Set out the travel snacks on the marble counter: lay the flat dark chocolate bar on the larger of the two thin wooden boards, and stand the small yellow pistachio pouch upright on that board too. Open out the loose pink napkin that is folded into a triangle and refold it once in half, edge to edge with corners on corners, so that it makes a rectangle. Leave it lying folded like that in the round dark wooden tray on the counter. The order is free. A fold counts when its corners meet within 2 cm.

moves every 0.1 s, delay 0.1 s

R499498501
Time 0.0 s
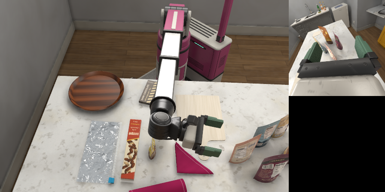C547 R554686375597507479478510403094e510689409

R496501506497501503500
R492505515493502507500
R485510530487503514500
R478516543480504522500
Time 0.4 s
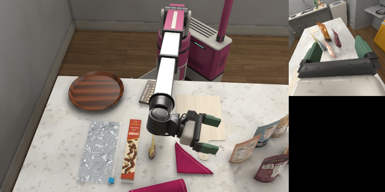C547 R550690384595519474475492404094e508687417

R474520551477503527500
R473522553477501529500
R472521553478499530500
R472521553479497530496
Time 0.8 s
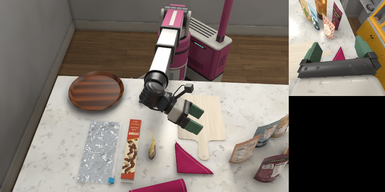C547 R540699404582543463484455412094e505685445

R472521554481495531500
R472521554482494532500
R471521554484492533500
R471520554487490533500
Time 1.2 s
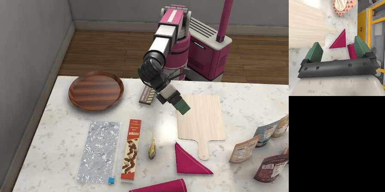C547 R527710430556569454524433430090e505684472

R471519554489489533500
R471520554490488534500
R471520554493487534500
R470519554495486534500
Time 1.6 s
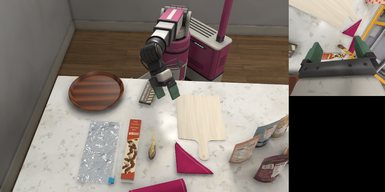C547 R516717450529582451562445444090e507686497

R470519554498485534500
R470519555500485534500
R473521550502486531500
R476524543504488527500
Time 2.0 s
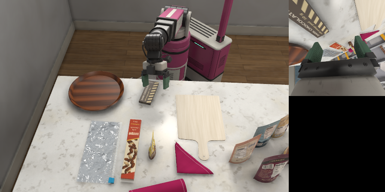C547 R503728476494589454593488464090e511693519

R484524529503492518500
R493522513502496508500
R498514502
R500505499
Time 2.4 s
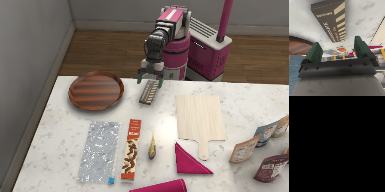C547 R500736481486589456595500469090e513701525

hold
hold
R499499500
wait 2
R498499500
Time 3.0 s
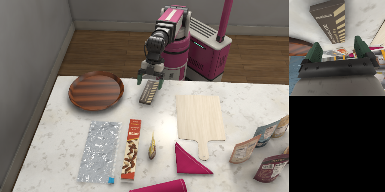C547 R500736481486589456595500469090e513701525

hold
hold
hold
R499503497
R498509494
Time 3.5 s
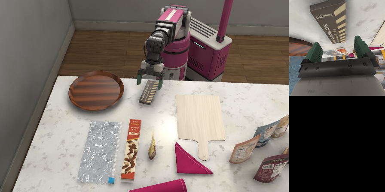C547 R500736481486589456595500469090e513702525

R498514493499500500500
R498517495
R499515498
R499509500
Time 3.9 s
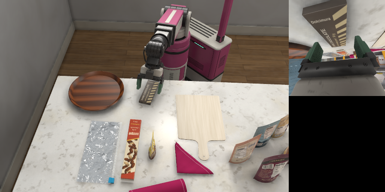C547 R499743478486588455595500469090e512708523

R499503500
hold
R499499500500500500460
R500499501500500500460
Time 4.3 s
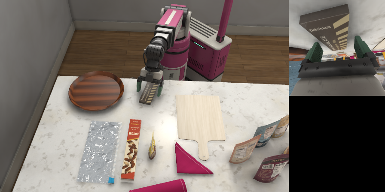C547 R499744478486588455595500469085e512709523

R500499501500500500460
R499499500500500500485
R499499500
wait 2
R499489500
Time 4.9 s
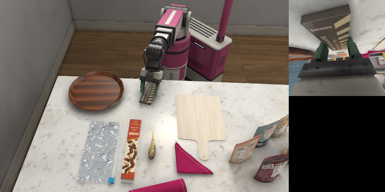C547 R500744478486588455595500469055e512709523

R501479499
R511476492500498500500
R523478483500496500500
R534486474500494500500
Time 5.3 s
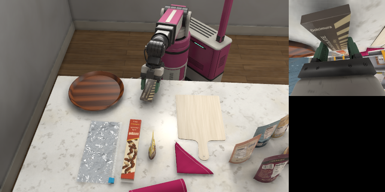C547 R505736475487588455596500472055e516701519

R542495468500493499500
R546499466500493499500
R546499466500493500500
R546500466500492500500
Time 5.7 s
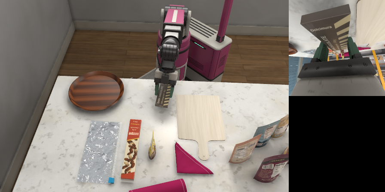C547 R521735462491588454598500480055e530699506

R546500466500492499500
R545500467500493499500
R541502469499494500500
R527513480499496500500
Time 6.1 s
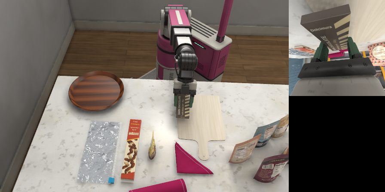C547 R543736445496588454600501492055e545700492

R511522492
R502519499500499499500
R499510501500499499523
R499504501
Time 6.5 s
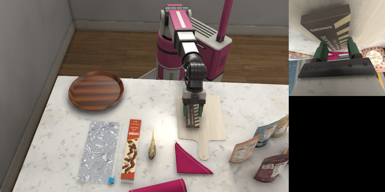C547 R546743443497588453600500494055e547707490

hold
hold
hold
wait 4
R498498501
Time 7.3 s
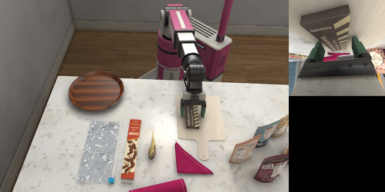C547 R546744443498588453600500494078e547707490

hold
hold
hold
R499489500
R498478499
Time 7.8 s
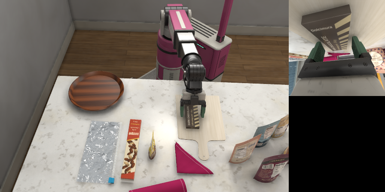C547 R546742443498588453600500494078e547705490

R493467494
R486462487499501500496
R474468476498501500500
R465476466498501500485
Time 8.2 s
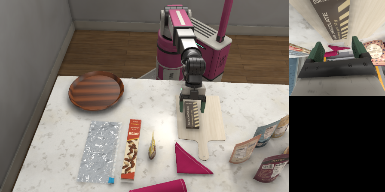C547 R542730439497588453600500494078e542693484

R461480462498501500500
R460480462498501501497
R460480463498501501500
R461480462498500500500
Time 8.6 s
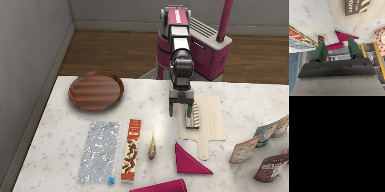C547 R526721423496587450600500493060e527686469

R460481462498500500500
R461481463498501500500
R463483465498501500500
R467488469498501501500
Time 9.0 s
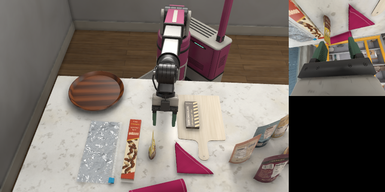C547 R507713405496585448600500492060e512679453

R479500481
R492509494499500500500
R498508501
hold
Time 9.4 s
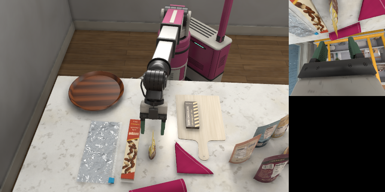C547 R502715400495585447600500492060e508681449

hold
R499499500
hold
hold
R499504499
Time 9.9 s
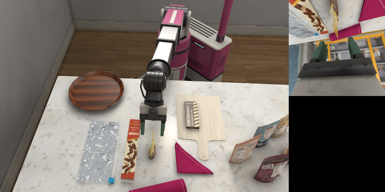C547 R502715400495584447600500492060e508682449

R499510497
R499517495500501500500
R499522494
R499523495
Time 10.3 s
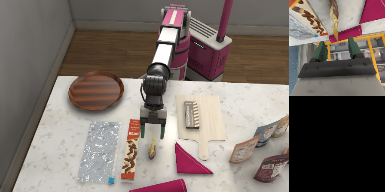C547 R502721398495585447600500491060e508688447

R499521497
R499514499
R499508500
R499503501
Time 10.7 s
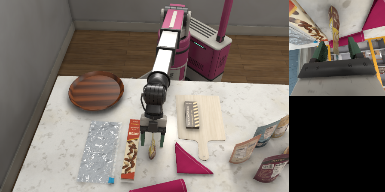C547 R502729396495584447600500491060e508695446

hold
R499499501500500500460
R499498501500500500460
R499498501500500500460
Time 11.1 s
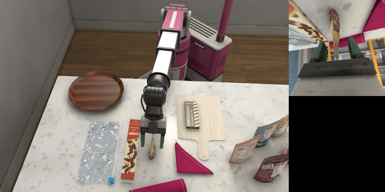C547 R502730396495584447600500491051e508695446

R499498501500500500460
R499499501500500500479
hold
hold
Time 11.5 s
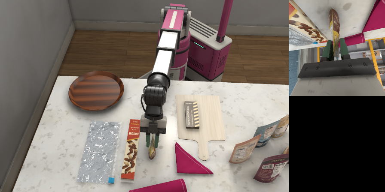C547 R502730396495585447600500491002e508695446

hold
hold
hold
R499489500
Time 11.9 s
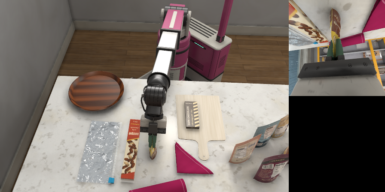C547 R502730396495585447600500491002e508695446

R501479502
R509475509
R519477518
R530485527
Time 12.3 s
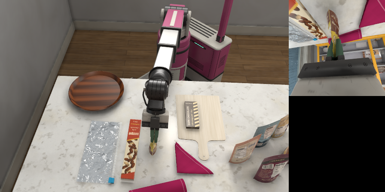C547 R507720401494585447600501491002e512687449

R538494534500499499500
R541498537
R541498537500499500500
R540499536
